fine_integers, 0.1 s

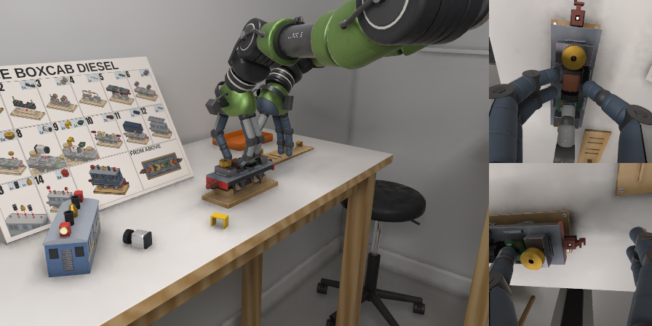R 554 -89 68, 1 13 -99, -1 -99 -13, 126, tips 0 -75 145, 12 74 146, -12 74 146. L 555 22 84, -3 0 -100, 100 -2 -3, 28, tips 0 23 144, 12 -23 146, -12 -22 146. Base. Camera 26 689 351, 58 -76 -31, -79 -61 2
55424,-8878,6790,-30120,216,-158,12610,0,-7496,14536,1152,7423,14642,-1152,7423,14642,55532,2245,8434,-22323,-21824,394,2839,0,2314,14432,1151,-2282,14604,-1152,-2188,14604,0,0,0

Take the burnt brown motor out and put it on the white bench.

55210,-9237,5995,-30508,253,-51,11718,0,-5838,15096,1152,7412,14650,-1152,7412,14650,55543,2207,7873,-22318,-21829,386,3000,0,2492,14575,1152,-2375,14701,-1152,-2362,14688,-14,1,-1
